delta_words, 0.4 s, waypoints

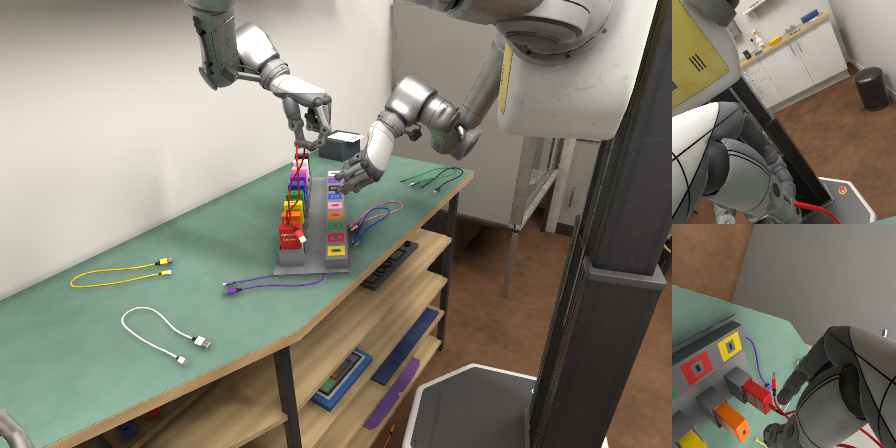R -5 371 871, -81 55 22, -1 36 -93, 11, tips 15 31 135, 16 70 136, 7 47 80, -11 44 71. L -54 270 804, 14 97 -18, -90 20 39, 0, tips 19 -45 123, 20 -54 123, 7 -49 68, -11 -46 60. Base. Camera 1373, -2 48 88, 100 4 0

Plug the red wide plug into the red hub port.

R right 5 down 15 near 22 tipaway 10 tipleft 2 close 1t500500500i499501499m500500500r500500499 L right 20 down 6 near 1 ccw 17t505468481i507528476m500500500r500500500 B500500500
